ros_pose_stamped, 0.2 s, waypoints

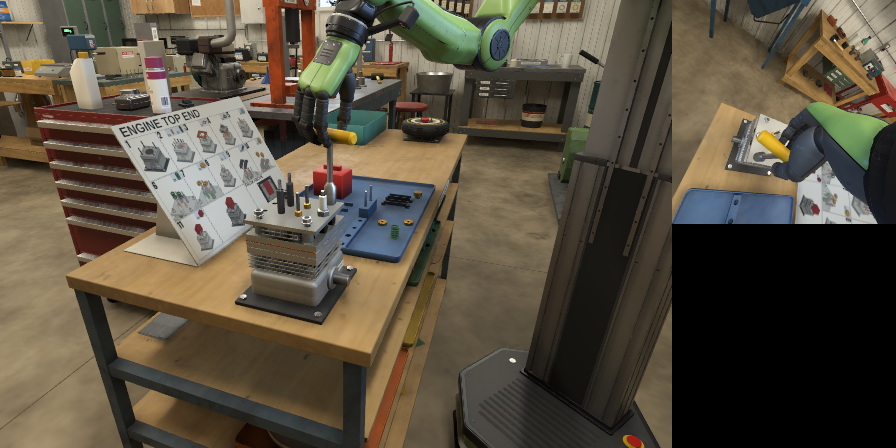R 632 -167 1092, -17 -21 -96, 93 27 -22, 27, tips 15 26 124, 21 67 125, 4 68 126, -13 68 122. Base. Camera 995 399 1240, -50 -76 -42, -84 55 -1
pose: {position: {x: 0.6324, y: -0.1666, z: 1.0918}, orientation: {x: -0.587, y: -0.798, z: 0.135, w: 0.008}}
gripper: {position: 0.0265}
thumb: {thumb_x: 0.0149, thumb_y: 0.0259, thumb_z: 0.1243}
index: {index_x: 0.0212, index_y: 0.0672, index_z: 0.1251}
middle: {middle_x: 0.0037, middle_y: 0.0677, middle_z: 0.1256}
ring: {ring_x: -0.0126, ring_y: 0.0682, ring_z: 0.1220}
base: {forward: 0.0000, left: 0.0000, turn_left: 0.000}

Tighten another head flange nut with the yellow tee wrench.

pose: {position: {x: 0.6335, y: -0.1665, z: 1.0928}, orientation: {x: -0.577, y: -0.796, z: 0.173, w: 0.061}}
gripper: {position: 0.0262}
thumb: {thumb_x: 0.0147, thumb_y: 0.0260, thumb_z: 0.1243}
index: {index_x: 0.0211, index_y: 0.0666, index_z: 0.1251}
middle: {middle_x: 0.0037, middle_y: 0.0684, middle_z: 0.1256}
ring: {ring_x: -0.0126, ring_y: 0.0687, ring_z: 0.1220}
